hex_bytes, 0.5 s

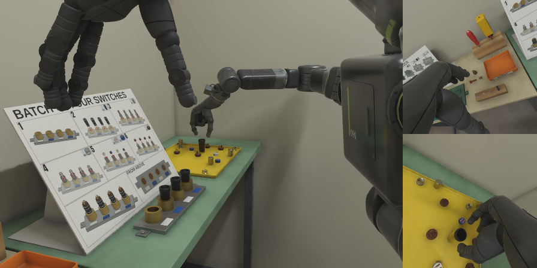R -2 261 1176, 0 100 0, -82 0 57, 24, tips 15 19 124, 15 74 125, 6 43 74, -10 40 66, -21 39 60. L -73 32 315, 0 100 0, 99 0 -13, 96, tips 15 12 123, 21 -106 124, 4 -106 125, -13 -107 122, -28 -104 102. Base. Camera 343, 0 22 98, 100 2 0

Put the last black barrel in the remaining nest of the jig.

81B806820800800800BD9800800800800800800800800800800800800800800800800800800800800800000800800800800800800800800800800800800800800800800800800
